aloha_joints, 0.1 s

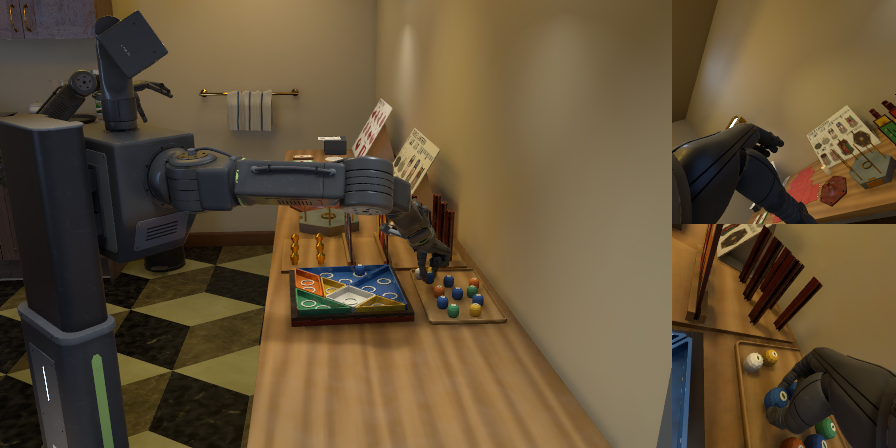R joints 94 59 -122 85 61 -30 52, 609 -370 39, 5 0 -100, 100 -4 5, 12, tips 13 21 104, 13 54 105, 6 37 58, -8 34 52, -17 33 47. L joints 140 114 -97 119 107 -58 -11, 397 430 397, 61 -22 -76, -72 26 -64, 81, tips 13 10 103, 18 -89 104, 3 -90 105, -11 -90 102, -24 -88 86. Torso joints 684. Base. Camera -541 -1108 606, 70 64 -31, 67 -74 0
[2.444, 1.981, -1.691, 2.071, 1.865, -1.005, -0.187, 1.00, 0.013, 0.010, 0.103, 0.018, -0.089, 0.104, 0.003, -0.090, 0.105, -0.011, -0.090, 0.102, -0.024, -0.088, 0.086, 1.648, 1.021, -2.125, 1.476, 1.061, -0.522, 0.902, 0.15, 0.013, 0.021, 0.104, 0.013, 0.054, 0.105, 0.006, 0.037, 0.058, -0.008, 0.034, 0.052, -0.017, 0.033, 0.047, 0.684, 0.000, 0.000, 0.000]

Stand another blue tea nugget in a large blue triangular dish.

[2.443, 1.985, -1.694, 2.073, 1.864, -1.003, -0.189, 1.00, 0.013, 0.010, 0.103, 0.018, -0.089, 0.104, 0.003, -0.090, 0.105, -0.011, -0.090, 0.102, -0.024, -0.088, 0.086, 1.724, 1.061, -2.118, 1.589, 1.046, -0.618, 0.935, 0.00, 0.014, 0.033, 0.102, 0.014, 0.043, 0.102, 0.006, 0.037, 0.056, -0.008, 0.034, 0.050, -0.017, 0.033, 0.046, 0.686, 0.000, 0.000, 0.000]
